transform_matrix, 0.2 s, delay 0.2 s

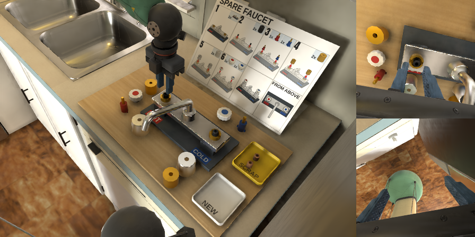R 468 -276 981, 0 0 -100, 0 -100 0, 110. L 746 120 1037, 0 0 -100, 22 -98 0, 28. Base. Camera 451 -398 1575, 37 54 -75, 85 -53 3
right matrix: 1.000 0.000 -0.002 0.468 0.000 -1.000 0.000 -0.276 -0.002 0.000 -1.000 0.981; gripper: 0.110
left matrix: 0.975 0.221 -0.001 0.746 0.221 -0.975 -0.003 0.120 -0.001 0.003 -1.000 1.037; gripper: 0.028
base: 0.000 0.000 0.000

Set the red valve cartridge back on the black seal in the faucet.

right matrix: 1.000 0.000 -0.002 0.467 0.000 -1.000 -0.001 -0.276 -0.002 0.001 -1.000 0.981
left matrix: 0.975 0.221 -0.001 0.686 0.221 -0.975 -0.002 0.159 -0.001 0.002 -1.000 1.041; gripper: 0.040
